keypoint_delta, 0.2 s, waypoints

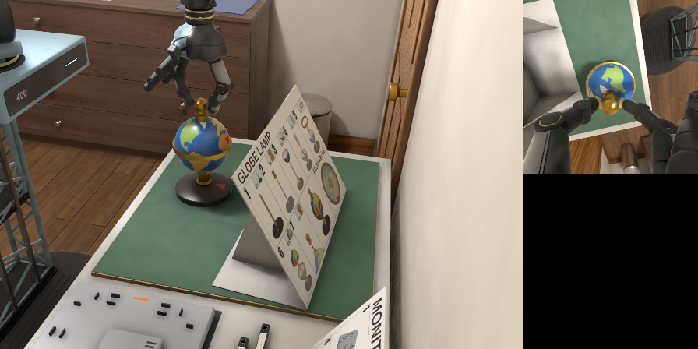R -120 487 1051, -1 100 -1, -86 -1 51, 39, tips 0 -33 176, 30 125 157, 0 30 178, -30 125 157. Base. Camera 745, 2 54 84, 100 -3 0

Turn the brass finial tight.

R500500501511501544489500453t500500500i500500500m500500500r500500500 B500500500
